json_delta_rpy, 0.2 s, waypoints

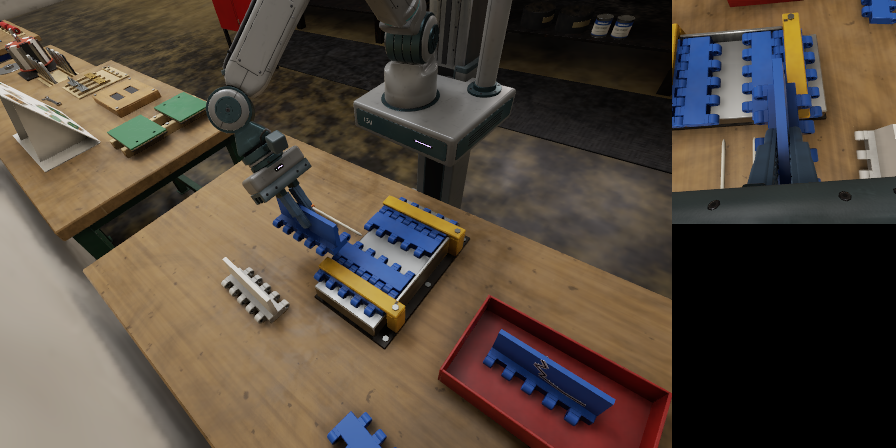R 600 193 138, -5 58 -82, 100 9 1, 9. Base. Camera 819 591 591, -39 -56 -73, -72 68 -14

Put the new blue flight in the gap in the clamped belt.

{"arm": {"position": {"x": -37.8, "y": 40.4, "z": -4.1}, "rotation": {"roll": -0.2, "pitch": 0.0, "yaw": 0.1}, "grip": 0.00}}
